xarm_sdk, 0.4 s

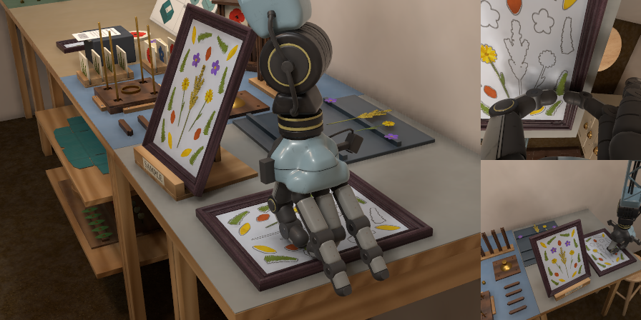R 615 -267 14, 1 -10 -100, 16 -98 10, 10, tips 0 -19 157, 30 118 163, 0 14 159, -30 118 163. Camera 252 -1013 560, 30 85 -44, 93 -36 -4
arm.set_servo_cartesian([615.3, -266.8, 14.0, 174.3, 0.2, 9.5])
arm.set_gripper_position(54)
arm.move_thumb(0.0, -18.7, 157.2)
arm.move_index(30.3, 118.1, 162.8)
arm.move_middle(0.0, 14.2, 159.4)
arm.move_ring(-30.3, 117.6, 162.8)

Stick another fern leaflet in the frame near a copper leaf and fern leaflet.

arm.set_servo_cartesian([615.2, -266.1, 13.8, 174.3, 0.3, 9.5])
arm.set_gripper_position(110)
arm.move_thumb(0.0, -23.0, 157.4)
arm.move_index(30.3, 123.9, 157.8)
arm.move_middle(0.0, 19.8, 159.6)
arm.move_ring(-30.3, 124.1, 157.2)
